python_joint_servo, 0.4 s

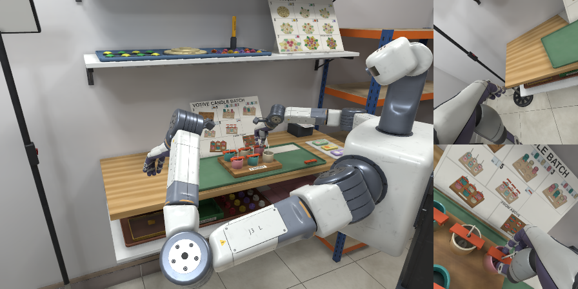R joints 77 51 -81 75 -128 63 -125, 699 -393 79, 1 0 -100, 92 -39 1, 8, tips 15 31 124, 16 64 125, 7 44 67, -10 41 60, -21 40 55. L joints 55 57 -28 115 59 -97 36, 539 317 236, 0 0 -100, -100 0 0, 96, tips 15 12 123, 21 -106 124, 4 -106 125, -12 -107 122, -28 -104 102. Torso joints 701. Base. Camera -95 791 675, 63 -68 -39, -73 -68 2
right.servo_j([1.344, 0.885, -1.407, 1.307, -2.226, 1.099, -2.181])
right.gripper.move(0.008)
right.move_thumb(0.015, 0.031, 0.124)
right.move_index(0.016, 0.064, 0.125)
right.move_middle(0.007, 0.044, 0.067)
right.move_ring(-0.010, 0.041, 0.060)
right.move_little(-0.021, 0.040, 0.055)
left.servo_j([0.968, 1.000, -0.497, 2.002, 1.033, -1.693, 0.631])
left.gripper.move(0.096)
left.move_thumb(0.015, 0.012, 0.123)
left.move_index(0.021, -0.106, 0.124)
left.move_middle(0.004, -0.106, 0.125)
left.move_ring(-0.012, -0.107, 0.122)
left.move_little(-0.028, -0.104, 0.102)
torso.move(0.701)
base.move(0.000, 0.000, 0.000)

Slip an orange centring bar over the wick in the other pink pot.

right.servo_j([1.356, 0.887, -1.404, 1.313, -2.218, 1.113, -2.188])
right.gripper.move(0.011)
right.move_thumb(0.015, 0.029, 0.124)
right.move_index(0.016, 0.065, 0.125)
right.move_ring(-0.010, 0.042, 0.060)
